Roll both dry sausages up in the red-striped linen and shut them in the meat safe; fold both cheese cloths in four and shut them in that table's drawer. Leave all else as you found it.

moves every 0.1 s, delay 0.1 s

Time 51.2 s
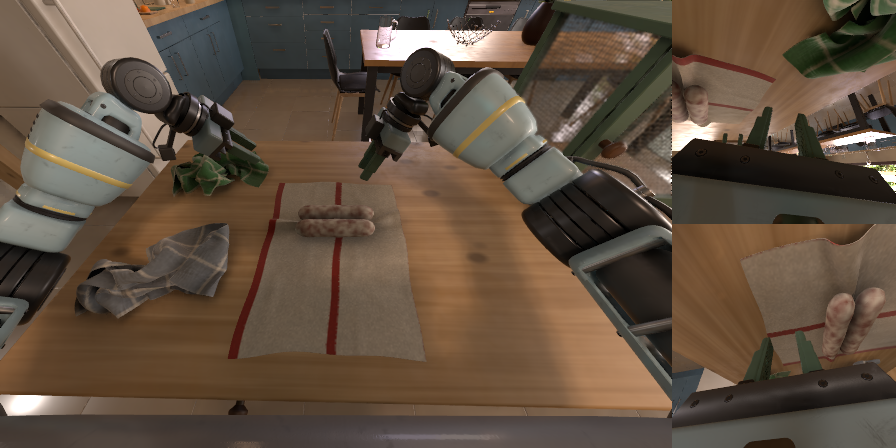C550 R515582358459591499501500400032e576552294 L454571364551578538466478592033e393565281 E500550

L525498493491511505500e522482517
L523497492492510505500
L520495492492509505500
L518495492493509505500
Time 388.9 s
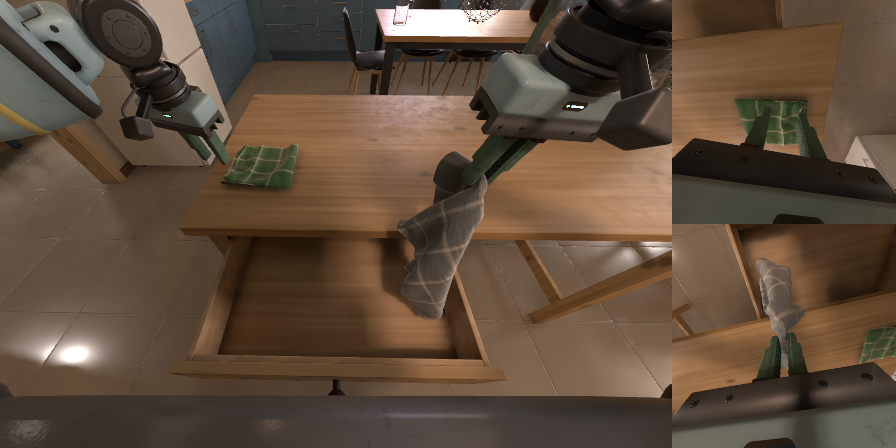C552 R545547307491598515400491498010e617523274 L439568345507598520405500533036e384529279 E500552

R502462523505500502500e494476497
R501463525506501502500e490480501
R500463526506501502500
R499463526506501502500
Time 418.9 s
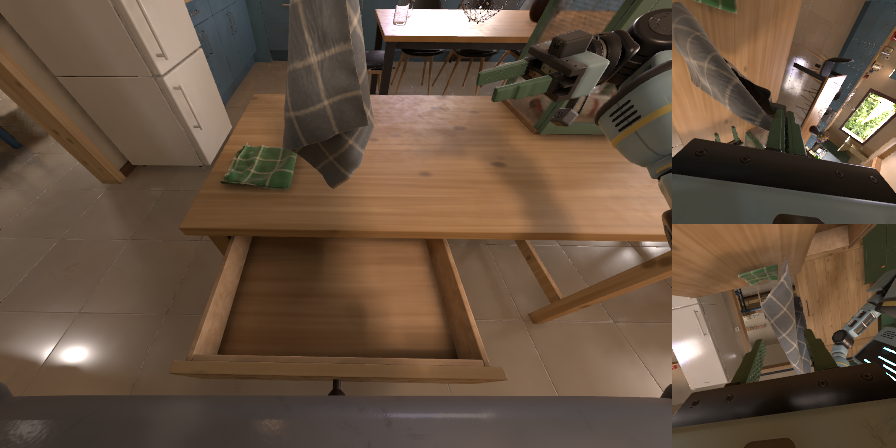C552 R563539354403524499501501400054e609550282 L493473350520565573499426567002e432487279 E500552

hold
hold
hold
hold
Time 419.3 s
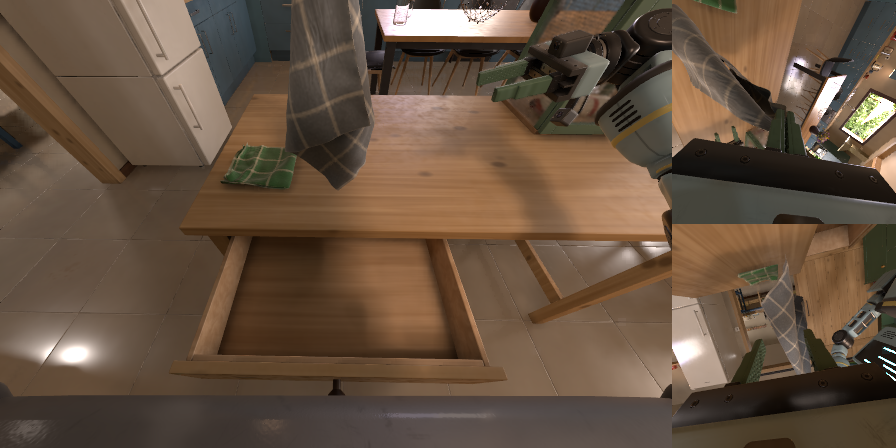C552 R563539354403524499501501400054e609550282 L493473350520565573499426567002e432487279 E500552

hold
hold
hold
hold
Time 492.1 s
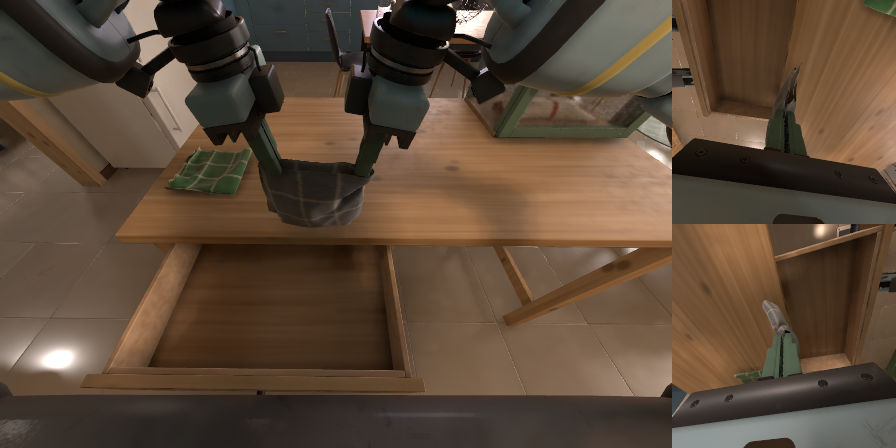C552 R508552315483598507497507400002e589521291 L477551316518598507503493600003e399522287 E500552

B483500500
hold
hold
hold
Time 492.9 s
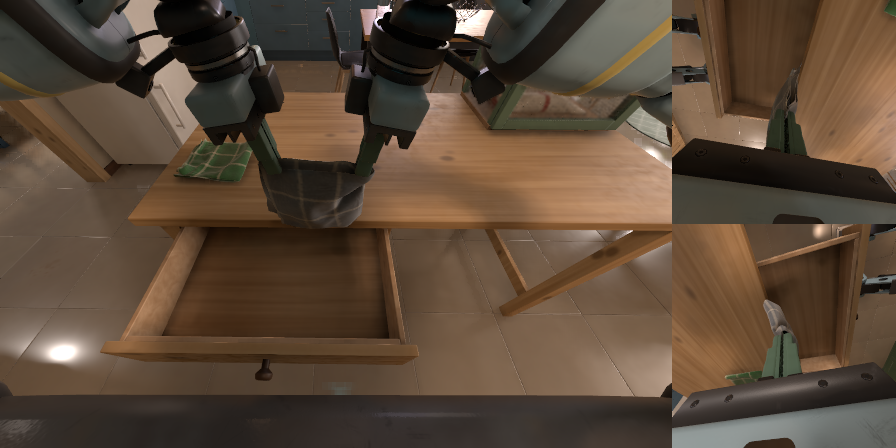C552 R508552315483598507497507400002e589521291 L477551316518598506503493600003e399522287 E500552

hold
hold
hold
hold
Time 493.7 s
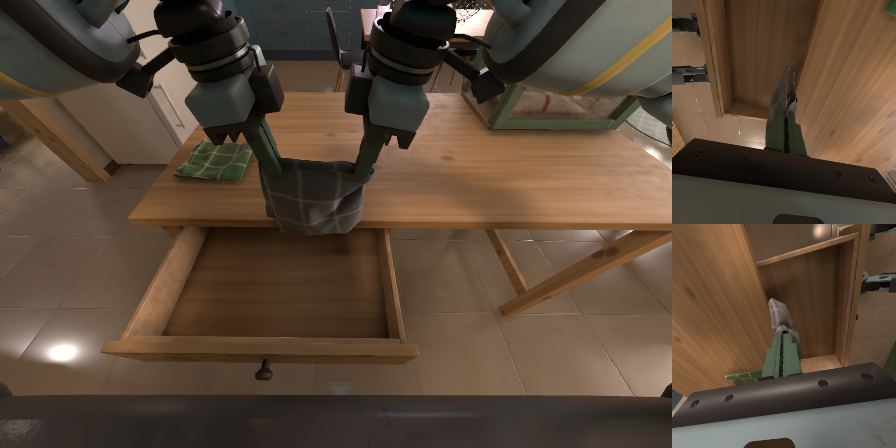C552 R508552315483598507497507400002e589521291 L477551316518598506503493600003e399521287 E500552

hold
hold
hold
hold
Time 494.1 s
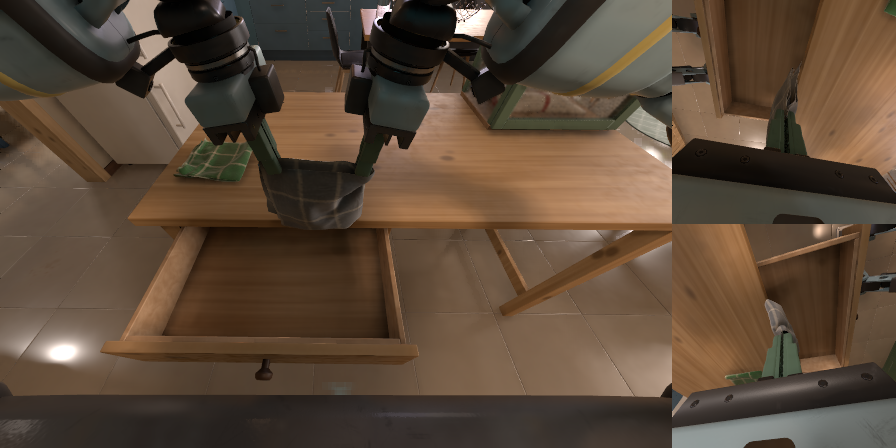C552 R508552315483598507497507400002e589521291 L477551316518598506503493600003e399521287 E500552

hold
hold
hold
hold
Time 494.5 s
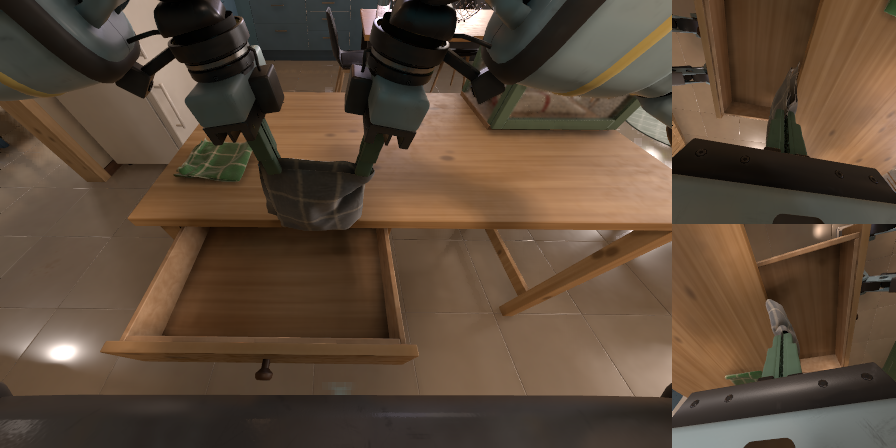C552 R508552315483598507497507400002e589521291 L477551316518598506503493600003e399521287 E500552

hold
R500502500 L500503500
R500506500 L500506500
R500511500 L500510500
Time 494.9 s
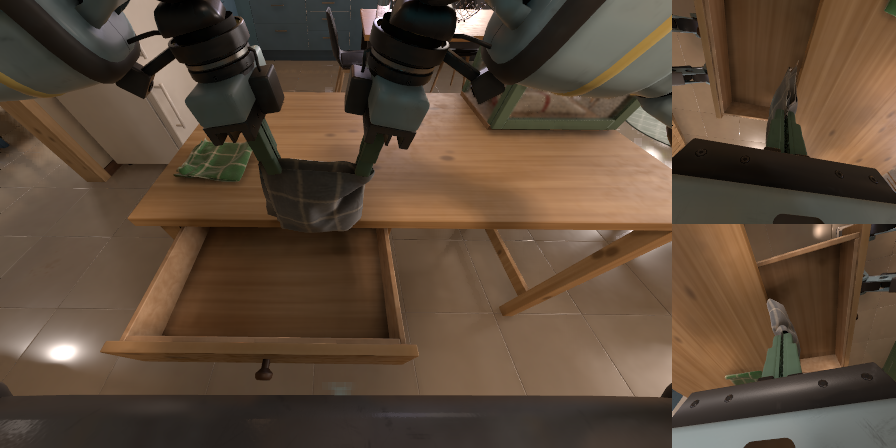C552 R508552315483598507497507400002e589521291 L477551316518598506503493600003e399522287 E500552

R500514500 L500514500
R500518500 L500519500
R500520500500499500500 L500521500500499500500
R500522500 L500522500
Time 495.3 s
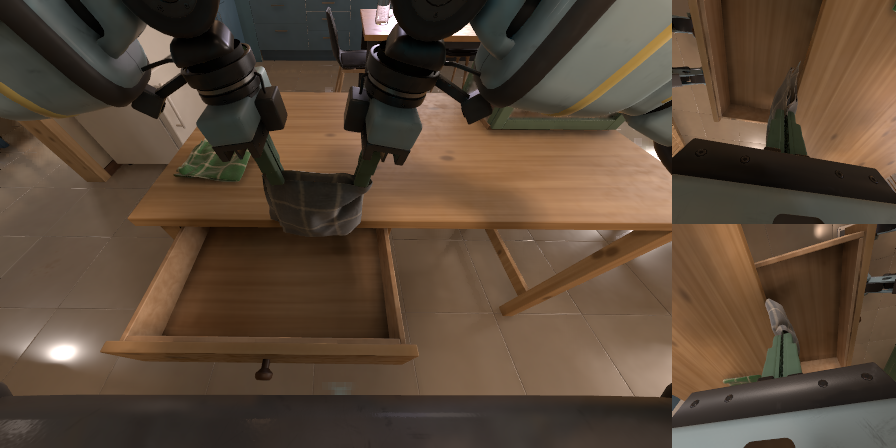C552 R508558315483598507497507400002e589525291 L477557316518598506503493600003e398525287 E500552

R500522501 L500522500
R500522502 L500522501
R500521503 L500522502
R500522504e502509500 L499522504e498508500
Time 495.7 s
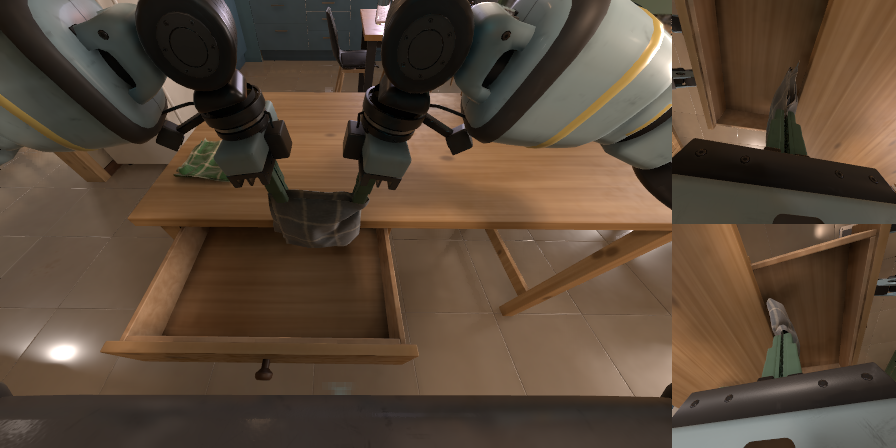C552 R508568316483598507498507400002e590530292 L477567316518598507502493600003e397530287 E500552

R500521505e502508500 L499521506
R500520506e499509501 L500520507
R500520506 L500520506
R500520505 L500520504
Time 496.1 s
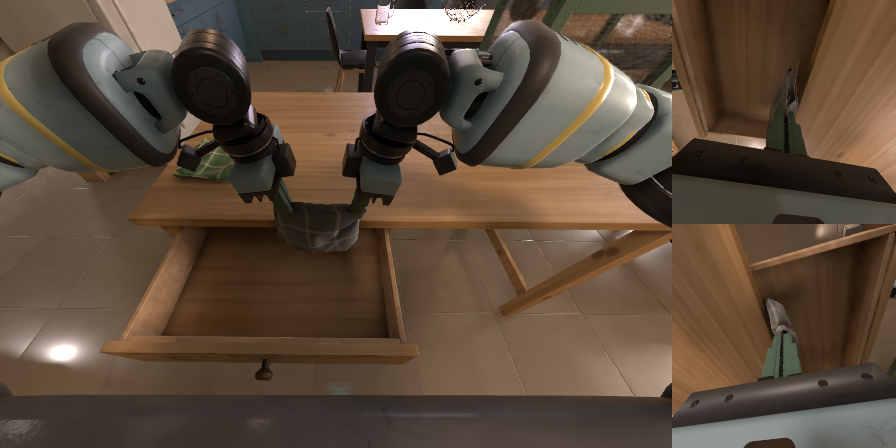C552 R508577318483598507498507400002e591534292 L477576318518598506502493600003e396534288 E500552

R500519503 L500519502
R500518500 L500518500
R500516496501500500500 L500516496
R500514493 L500514493501499500500
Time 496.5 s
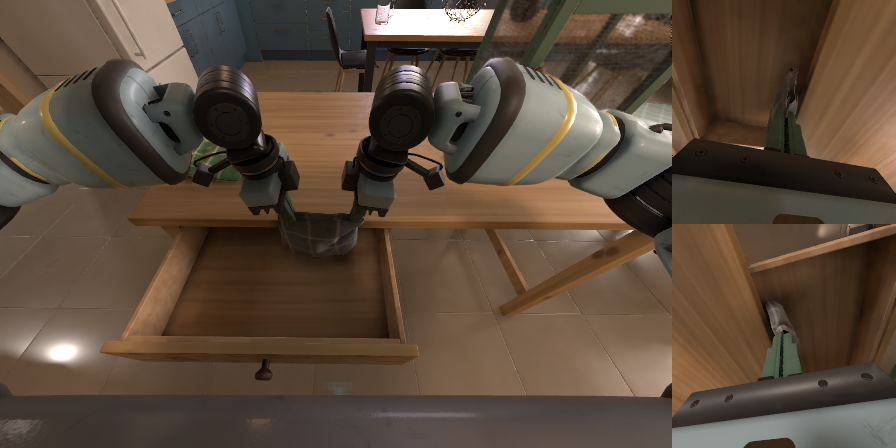C552 R508585319483598507498507400002e591539292 L477584319518598506502493600003e396539288 E500552

R500513491501499500500 L500513490
R501512488501500500500 L500512488501500500500
R501511487502500500500 L500511487502501500500
R501510486 L501510486
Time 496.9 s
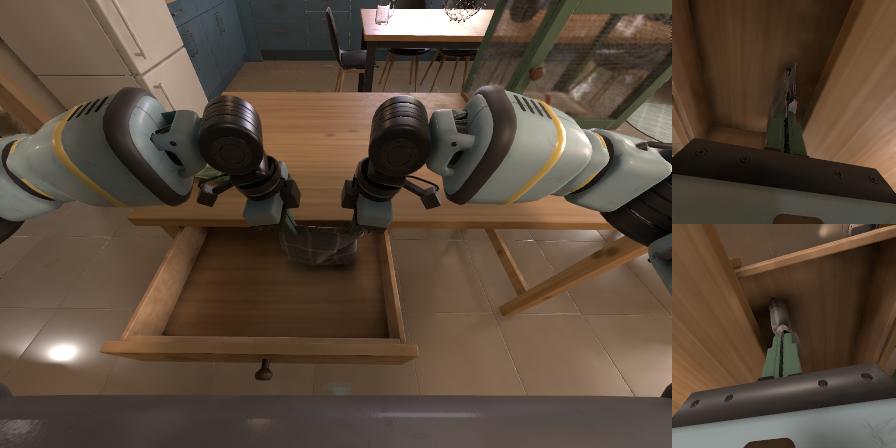C552 R508591315483598509498508400002e592542291 L477590315518598508502492600003e394542287 E500552

R500511485 L501510485501500500500e497501498
R500510485 L500510486
R501510486e502500499 L500510486
R501510485e502501499 L500510485
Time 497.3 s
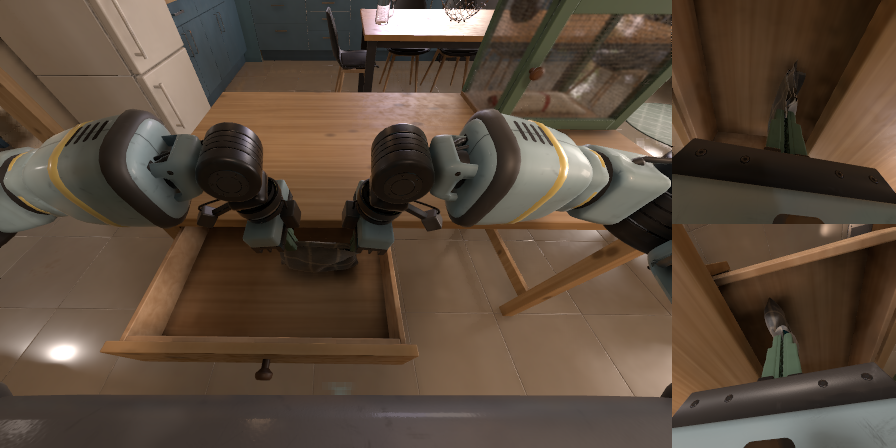C552 R508596309483598510498510401002e594545291 L477595310518598510502489599003e393543286 E500552

R500509486 L500509485
R501509487 L500508487
R501507489 L501507489
R500505492 L500506492
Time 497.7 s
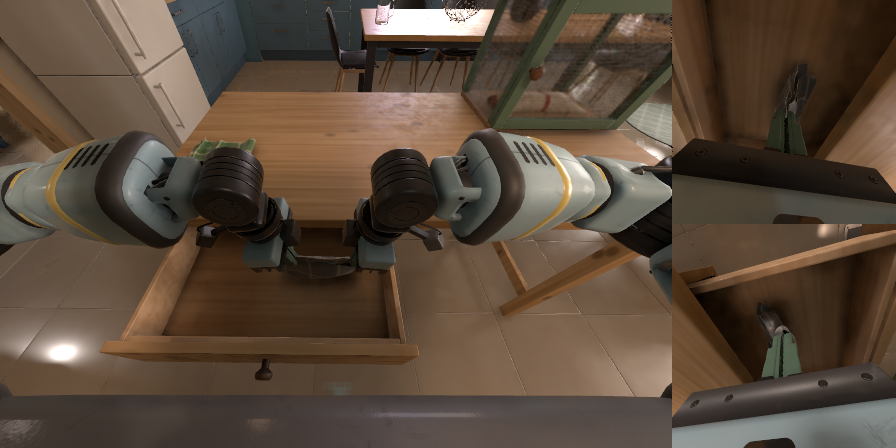C552 R509600303483598510498510401002e595546290 L477598303518598510502490599003e392545285 E500552

R500503495 L500504495
R500502498
hold
R500500500
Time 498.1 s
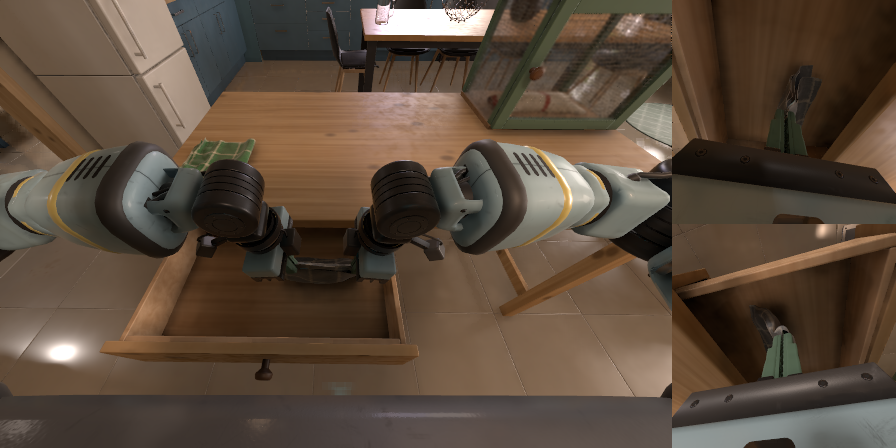C552 R509601301483598510498510400002e595547290 L478600301518598510502490599003e392546285 E500552

hold
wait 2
R500501498 L500501498
R500503496 L500503496
R500506493 L500506493
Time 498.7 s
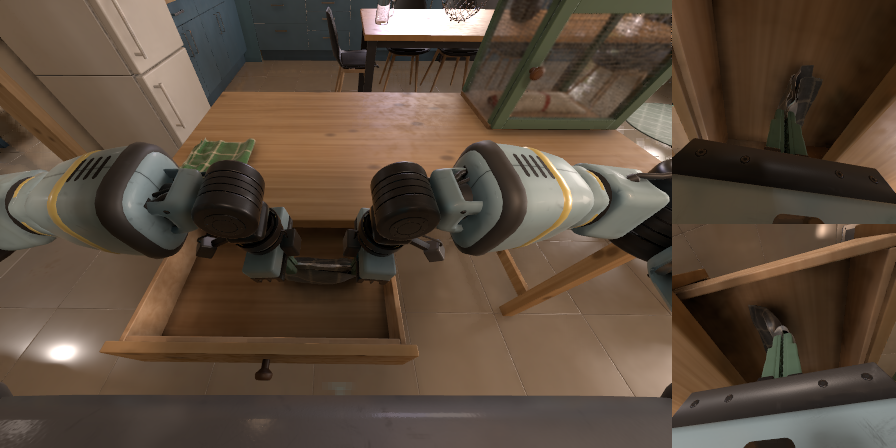C552 R509602300483598510499510401002e595547290 L478601300518598510502490599003e392546285 E500552

R500508491 L500508491499500500500
R501510488499500500500 L500510489
R501511487 L500511487498500500500
R500511486498501500500 L501511487
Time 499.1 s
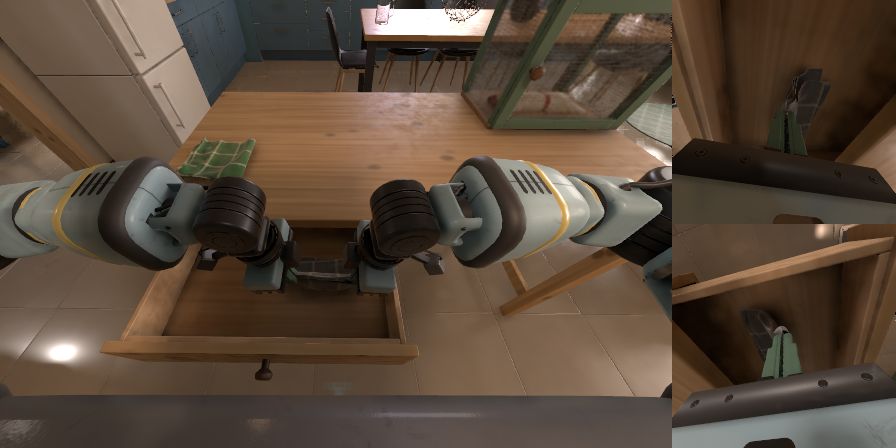C552 R509605296483598509498509400002e596549289 L478604296518598509502491600003e391549284 E500552

R500511487 L501511487499500500500
R500512487498500500500 L500512487498500500500
R501512488498500500500 L500512488498500500500
R500511490498500500500 L500511490497500500500
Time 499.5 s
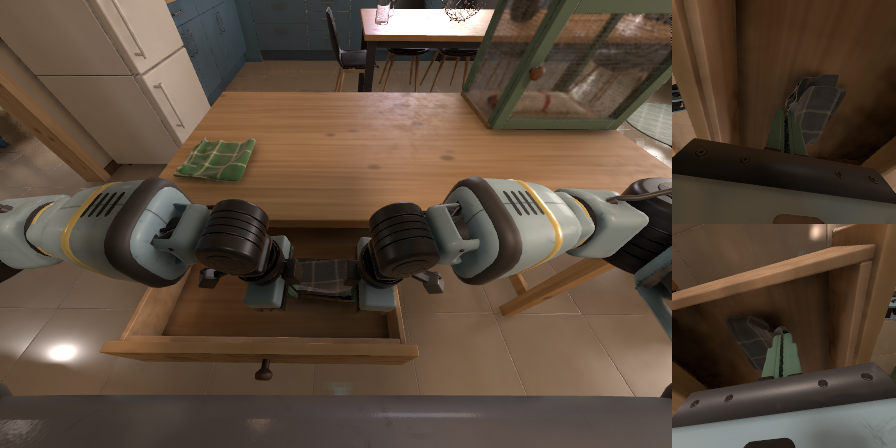C552 R509610290483598507498507400002e596553289 L478609291518598506502493600003e391552284 E500552

R500510490497500500500 L500510490497500500500
R500510490497500500500 L500510491497500500500
R501511491497500500500 L500511491497500500500e500504499
R501511492497500500500 L500511491497500500500
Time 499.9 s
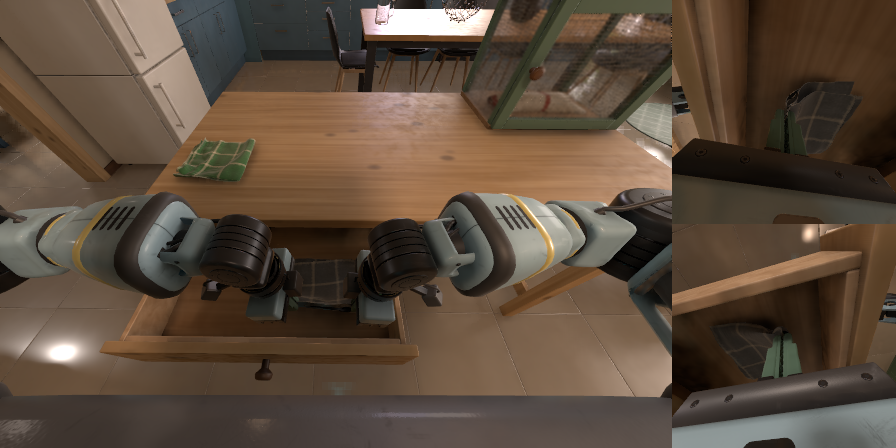C552 R509615286483598503498503400002e595556288 L478614287518598502502498600003e391555283 E500552

R500510492497500500500 L501509492498500500500
R500509493497500500500 L500509493497500500500
R500508494497500500500 L500508493497500500500
R500506495497500500500 L500507494497500500500
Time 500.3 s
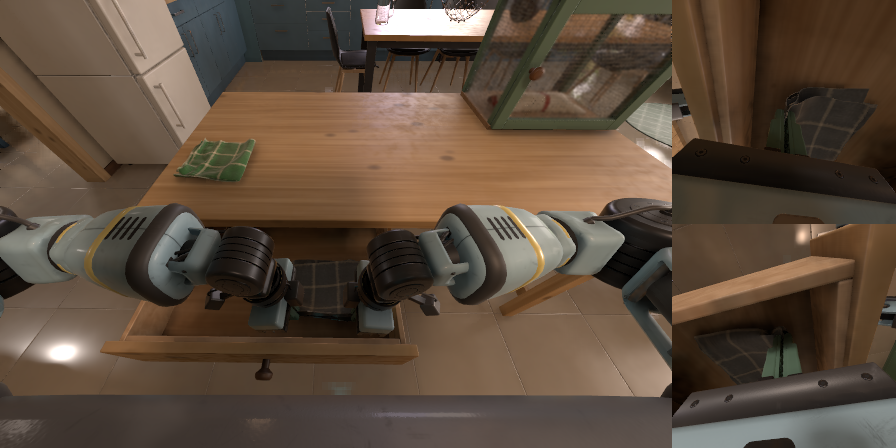C552 R509619283483598499497498400002e596559287 L478618283518598498502502600003e392557283 E500552

R500505495 L500506495498500500500
R500504496499500500500 L500504497498500500500
R500503497499500500500 L500502498
hold
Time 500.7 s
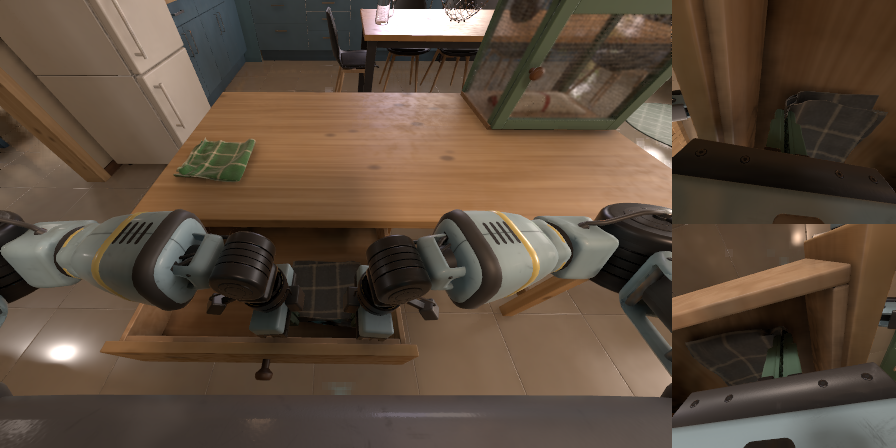C552 R509621281483598496497496400002e595561287 L478620282518598495502505600003e392559282 E500552

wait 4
R500500501
hold
hold
hold
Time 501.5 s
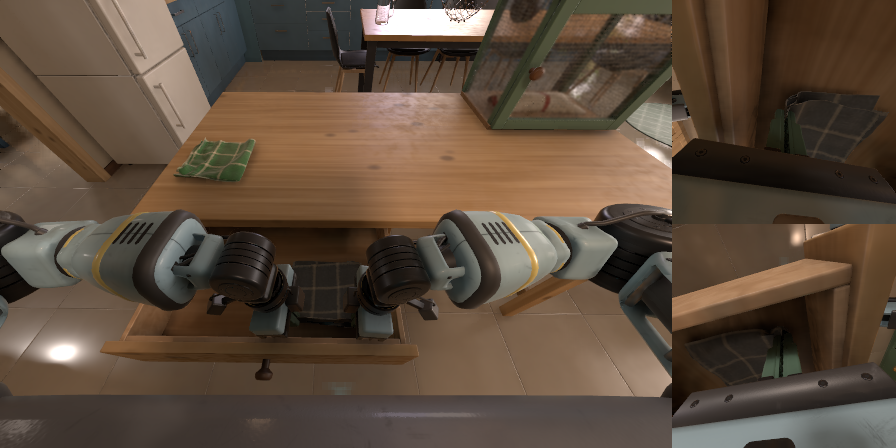C552 R509622281483598496497496400002e595561287 L478620281518598495502505600003e392559282 E500552

hold
R500500500500500500510 L500501500500500500510
R500500499499500500506 L500501500500500500505
R500501499499500500504 L500500499499500500506
R500501499 L500500499
R501500499500499500505 L500500499500500501505
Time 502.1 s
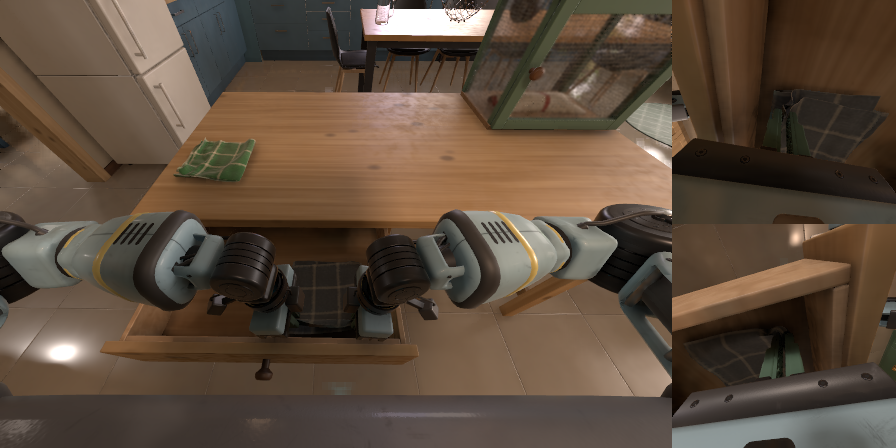C552 R509622281483598495497495400010e595561287 L478621281518598494502505600011e392559282 E500552

R501500499
R500500499500500500505 L500500499500500500505
R500500498
R500499498 L500500498
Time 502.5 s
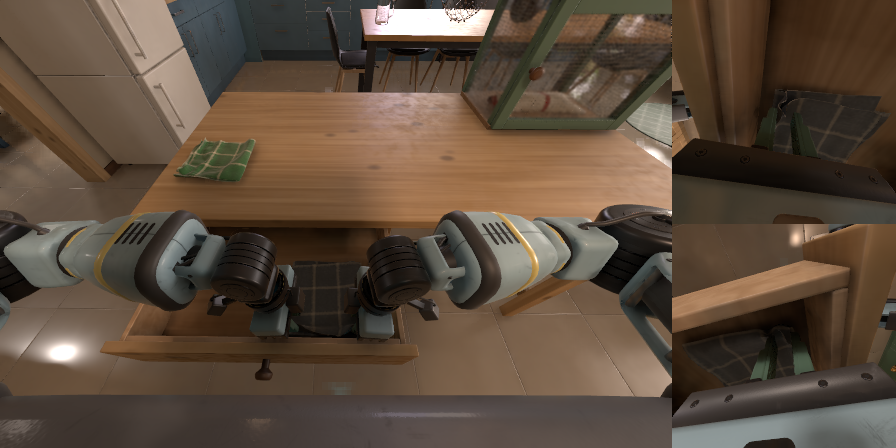C552 R509622280483598495498495400020e596562287 L478621281517598494502506600021e392559282 E500552

R500498497 L500498497
R500497497e500494502 L500497497
R500496497e501494502 L500495497
R500494497500500500503 L500494497500500500503
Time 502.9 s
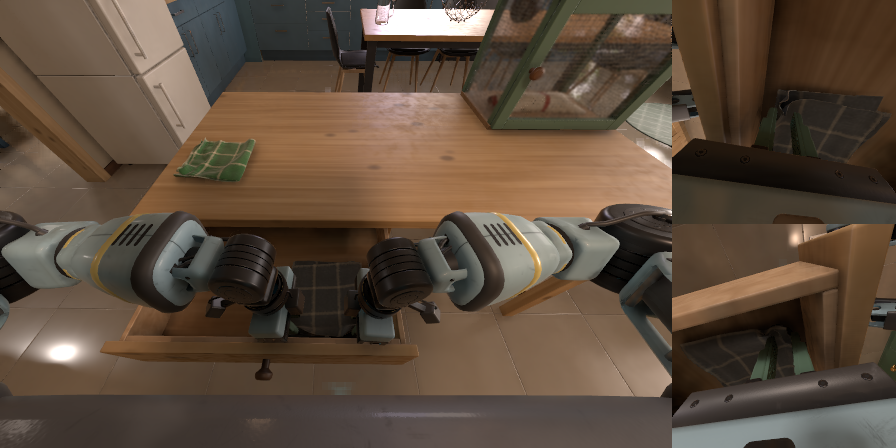C552 R509621279483598495498495400020e596561287 L478620280517598494502506600021e392559282 E500552

R500491498 L500491498
R500488499500499500504 L500488499
R500485500 L500486500501500500500
R500484501501500500500 L500484501501500500503
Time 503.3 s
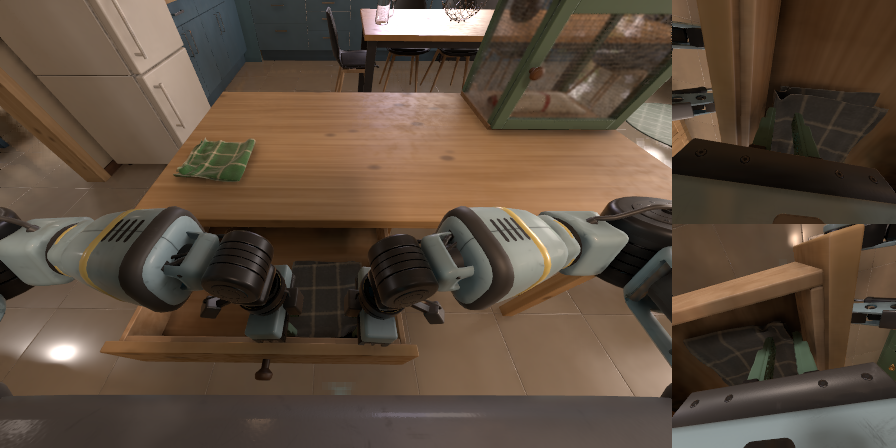C552 R509617278483598495498495400025e596558288 L478616279517598494502506600024e392557283 E500552

R500482502 L500482502501500500500
R501481502501500500505 L500480503501500500504e500485503
R500478504501500500500 L501478504501500500500
R500476506502500500506 L501475506502500500506
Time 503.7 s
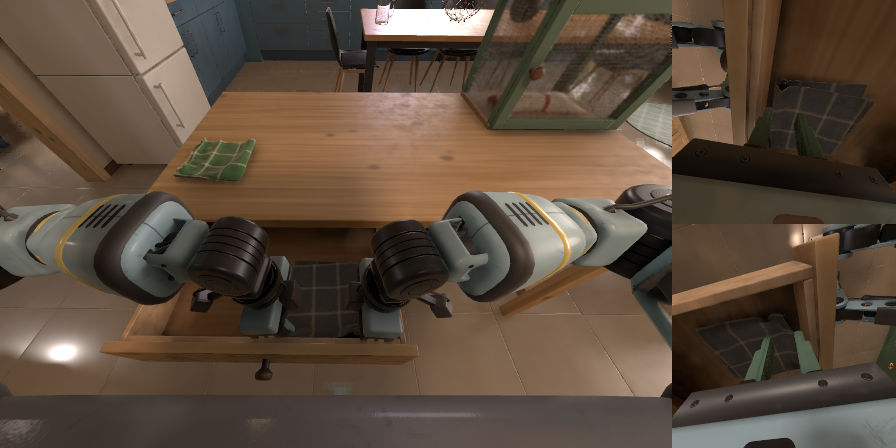C552 R509610279482598497498496400030e596554288 L478609280517598496502504600031e391553284 E500552

R500473508503500500500 L500473508503500500500
R500471510503500500505 L500471510503500500505
R499473509503500500500 L500474509503500500500
R499478508502500500500 L500478508502500500500
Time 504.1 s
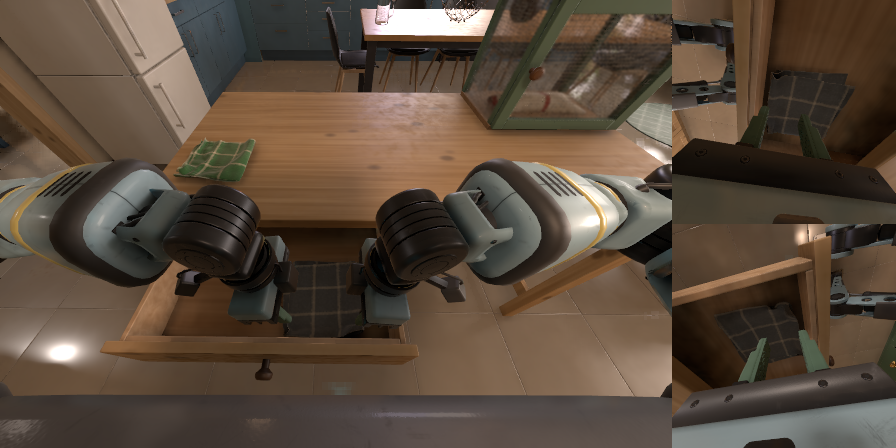C552 R509598282482598500498500400041e596547289 L478597283517598500502500600042e392546285 E500552

R500484506502500500500 L500484506502500500500
R500489504 L500489504
L500495502
hold
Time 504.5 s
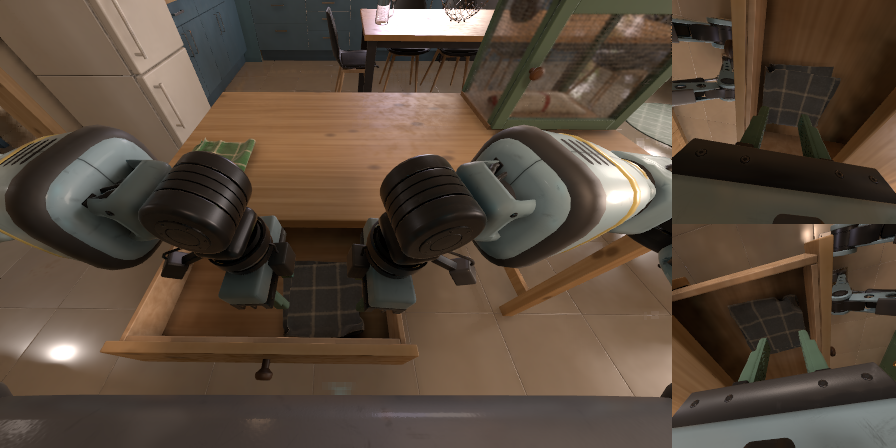C552 R509590285482598503498503400041e596543290 L478590285517598503502497600042e392542285 E500552

R500500500
L500500500
hold
B501502500
B501506500
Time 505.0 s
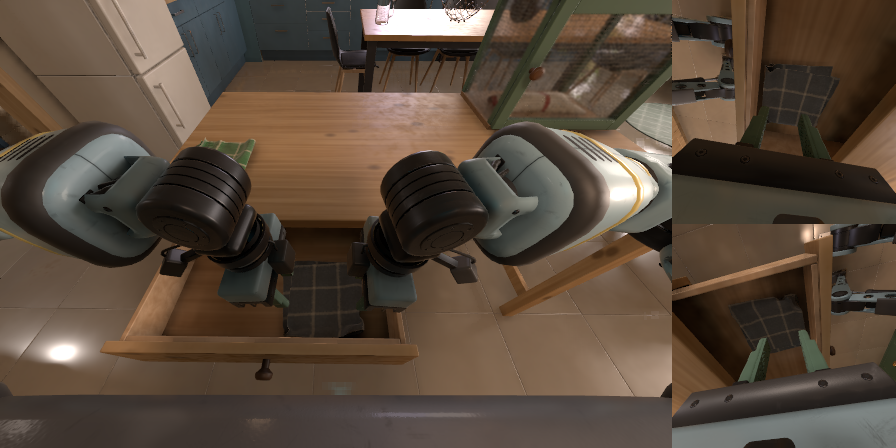C552 R509590285482598503498503400041e596543290 L478589286517598503502497600042e392542285 E500552

B501511500
B501516500
B501520500
B501523501
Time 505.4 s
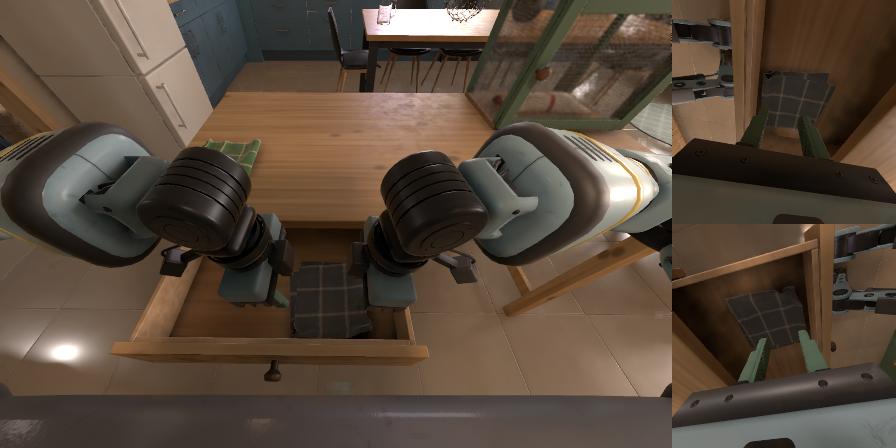C552 R509590285482598503498503400041e597543290 L478589286517598503502497600042e393541285 E500552

B501526501
B502530501
B502533500
B502534500
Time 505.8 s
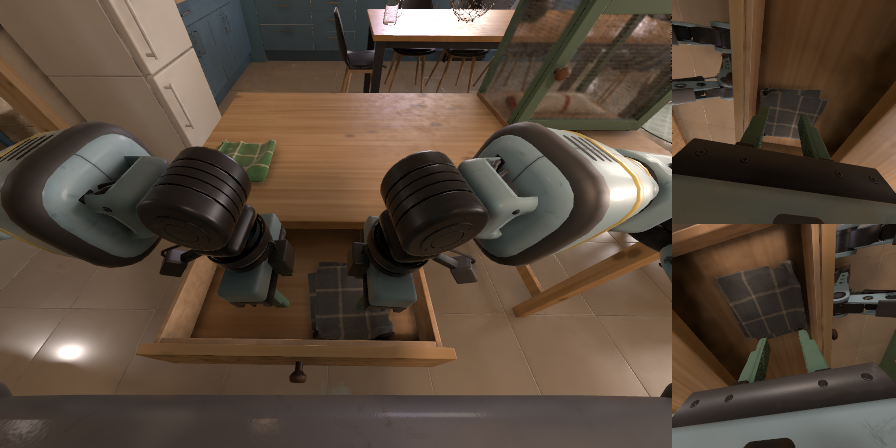C552 R509590285482598503498503400041e597543290 L478589286517598503502497600042e393541285 E500552

B502536500
R500500500 B503537501
B503538501
B502538501
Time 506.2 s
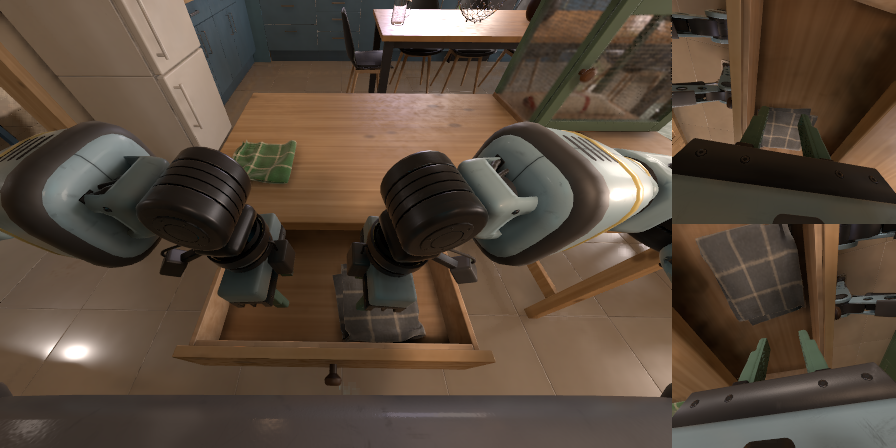C552 R509590285482598503498503400041e598543290 L478589286517598503502497600042e394541285 E500552

B502538500
B502537500
B502535501
B502532501
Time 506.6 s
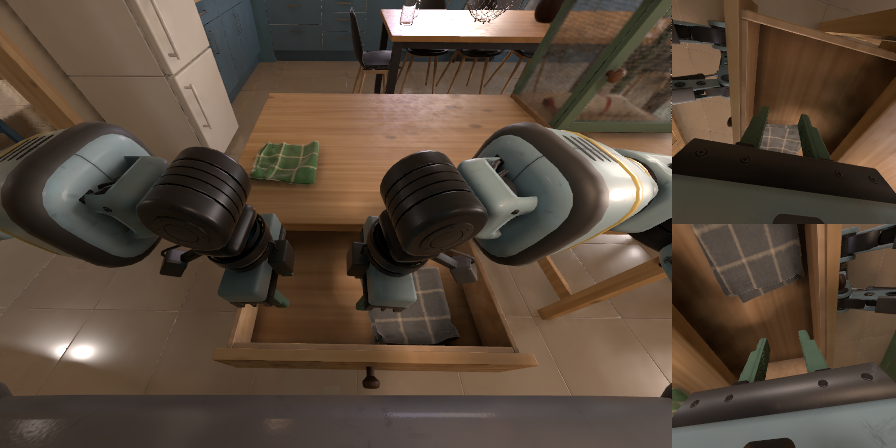C552 R509590285482598503498503400041e598543290 L478589286517598503502497600042e394542285 E500552

B502530501
B502527500
B502524500
B501520500
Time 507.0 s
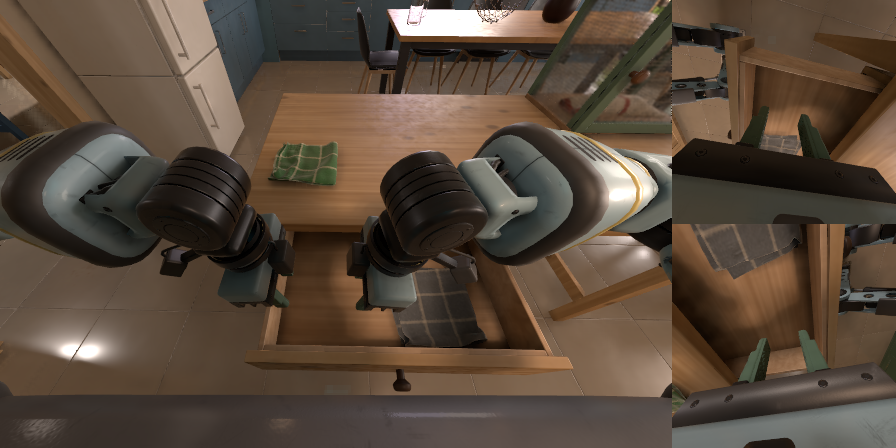C552 R509590285482598503498503400041e597543290 L478589286517598503502497600042e393542285 E500552

B501516500
B501512500
B500507500
hold
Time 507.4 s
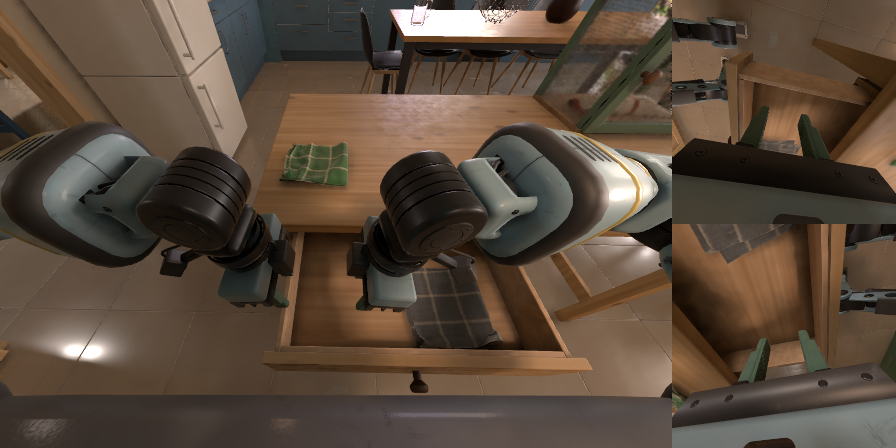C552 R509590285482598503498503400041e596543290 L478589286517598503502497600042e392541285 E500552

hold
hold
hold
hold
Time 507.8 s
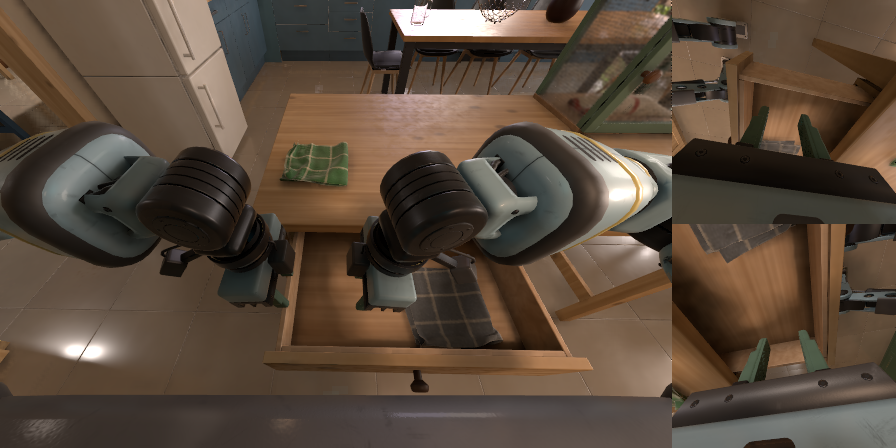C552 R509590285482598503498503400041e595543290 L478589286517598503502497600042e391541285 E500552

hold
hold
R499499506 L499499506
R499497513 L498497513
R498495522501501500500 L498495523501501500500
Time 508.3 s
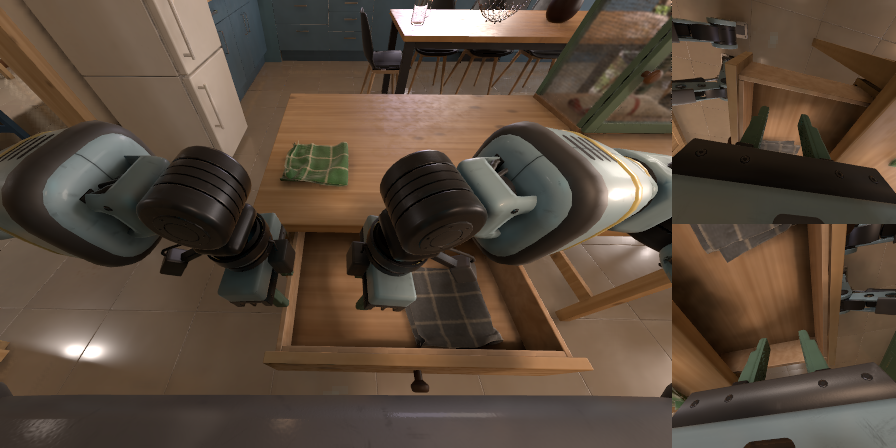C552 R509590286482598503498503400041e595543290 L478589287517598503502497600042e391541285 E500552

R497494531502501500500 L497494532502501500500
R495492540502501500500 L496492541502501500500
R495491546502501500500 L495491548502501500500
R495491549503501500500e490492504 L495490550502501500500e506493504
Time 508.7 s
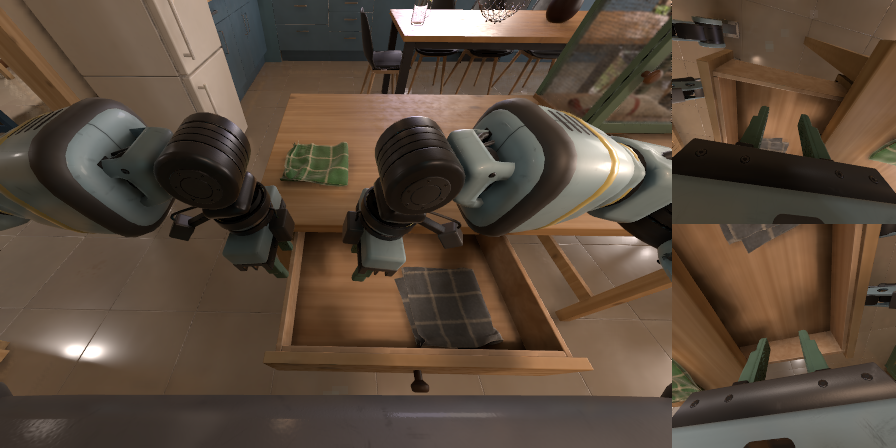C552 R508587299482598505497505400041e594542291 L477586300517598504503495600042e391541285 E500552

R495491549503501500500e487491505 L495491550502501500500e508493505
R495492549503501500500e485494505 L495493550503501500500e510495506
R495495549502501500500e482497506 L495496550
R495498550502502500500e480498506 L495498551502500500500
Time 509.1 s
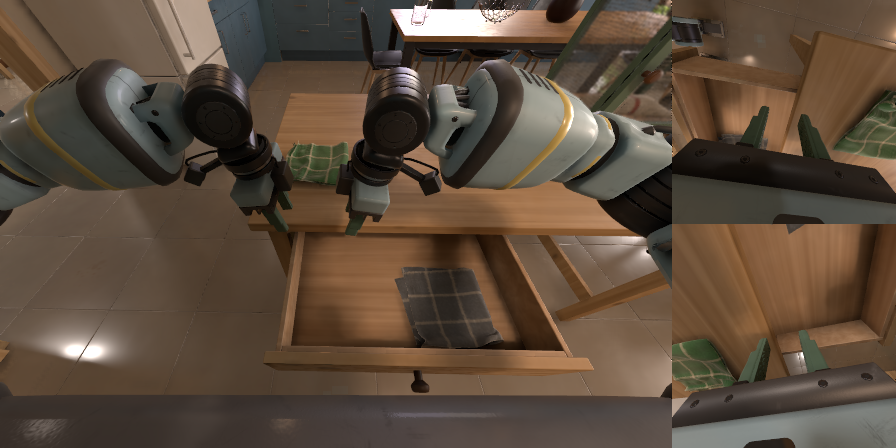C552 R506584319483598508496508400041e589539293 L474582321518598506505493600042e395538287 E500552

R495501550502501500500e478499506 L495500550502500500500
R495502551503501500500e473499507 L495502550503501500500
R494503549e472499505 L495503549
R495502544502501500500 L496503545502500500500
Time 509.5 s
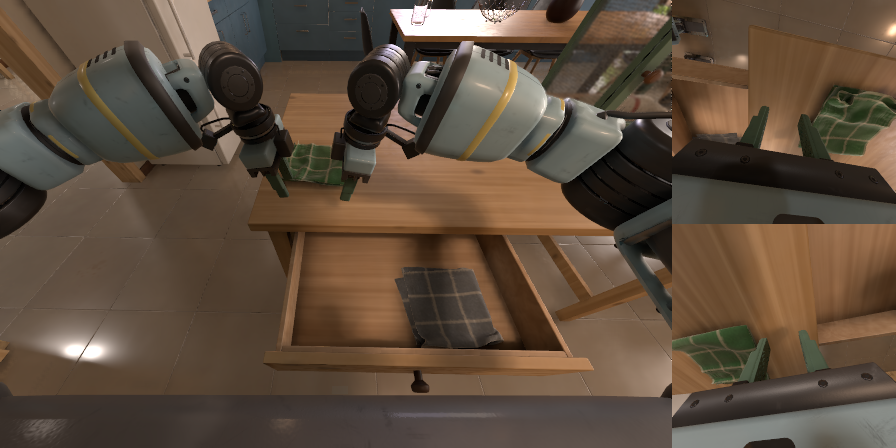C552 R504583341483598511494510401041e579538295 L472582343518598509506490599042e403538291 E500552

R496502538502501500500 L497502538502500500500
R497502527 L498502527
R497501517 L499501517
R498501509 L500501508
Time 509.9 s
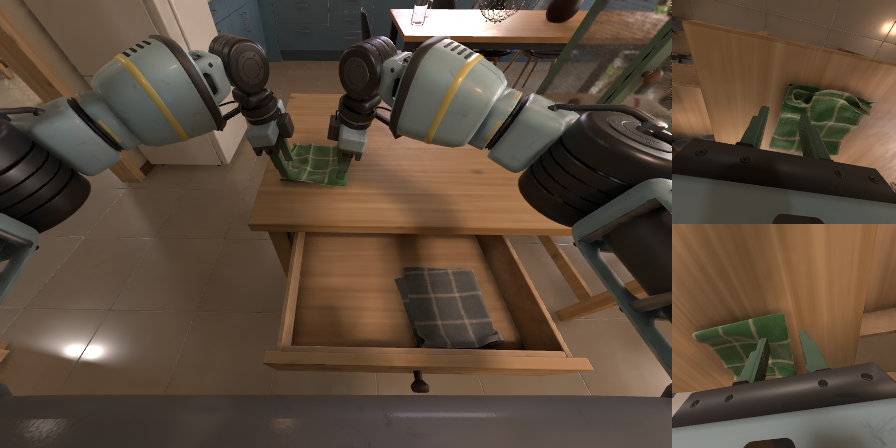C552 R502585357483598512494511401041e567538297 L471583359518598510506489599042e413538294 E500552

L500500502501500500500
R500500500501500500500 L500500500
hold
hold
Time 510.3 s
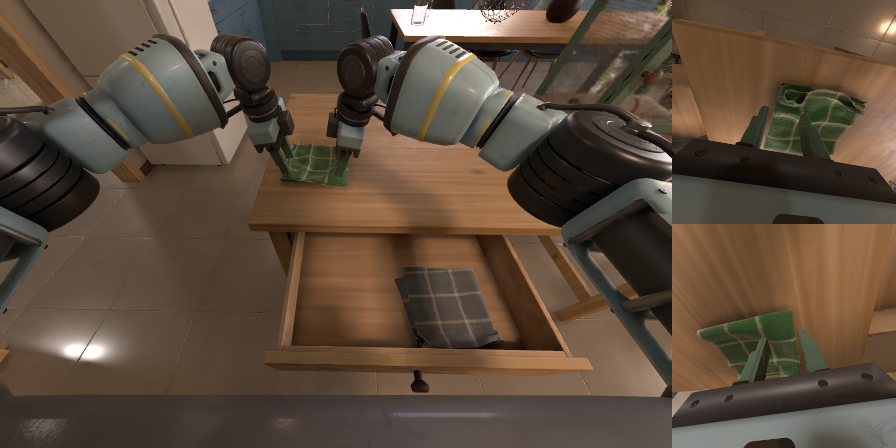C552 R502585359483598513494512401041e565538297 L471583361518598511506488599042e414539295 E500552

hold
R500500500
R500502500 L500502500
R501505501499501500500 L501505501499501500500
R501509501 L502509502
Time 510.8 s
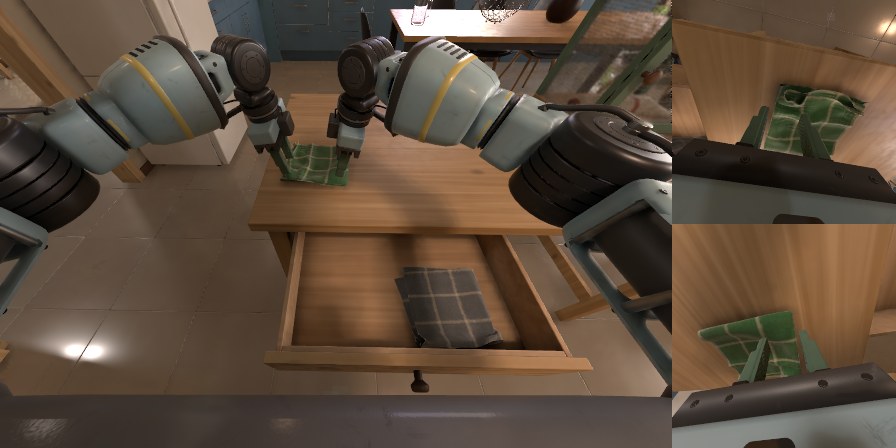C552 R502585359483598513493512401041e565538297 L471584362518598511506488599042e414539295 E500552

R501512501498502500500 L503514502498502500500
R502514501498502500500 L503516502498502501500
R502513501498502500500 L502515502498502501500
R501511501 L502511502
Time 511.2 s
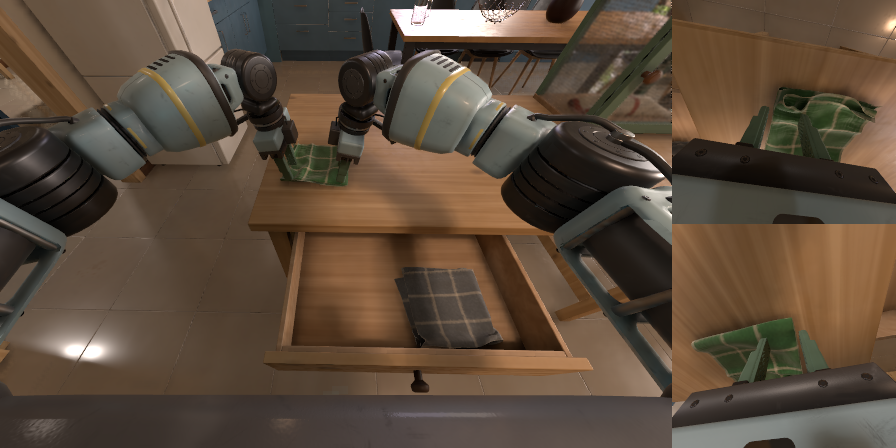C552 R503590360484598511491509401041e564541297 L472589362518598507509491599042e417541296 E500552

R500508501 L500509501
R500507500 L500507500
R501507500 L500506500
R501507500 L500506500
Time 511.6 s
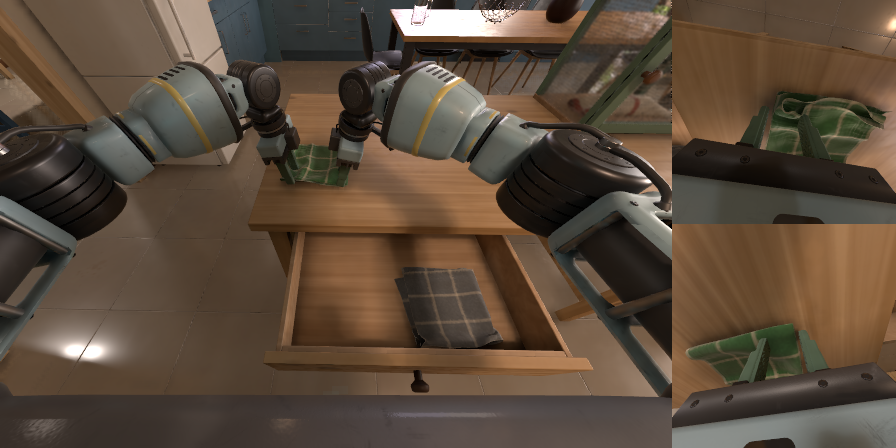C552 R503594360484598510490509401041e563543297 L472593363518598507510491599042e419543296 E500552

R500507500 L500507500
R500505500 L499506500
R500504500 L500504500
L500503500
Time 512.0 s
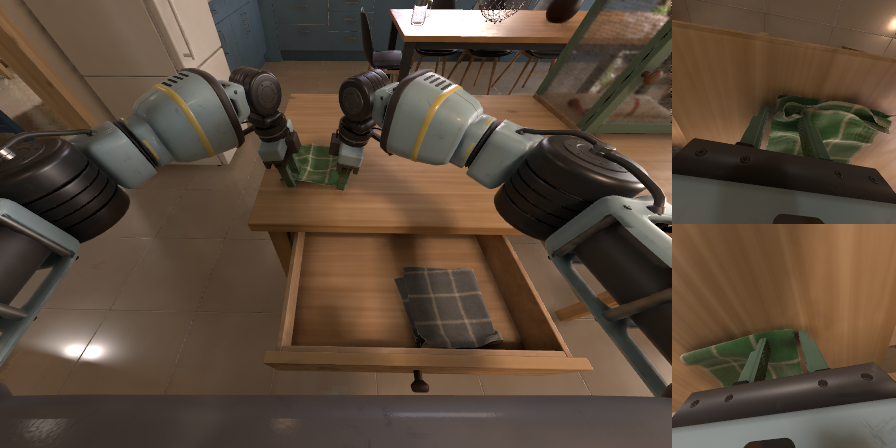C552 R503596360484598510490509401041e563545297 L472595363518598507510491599042e419545296 E500552

R500502500
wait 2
R500502501500500500496 L500504501500500500495
R500502502500500500491 L500504502500500500491
R500502504 L500503504
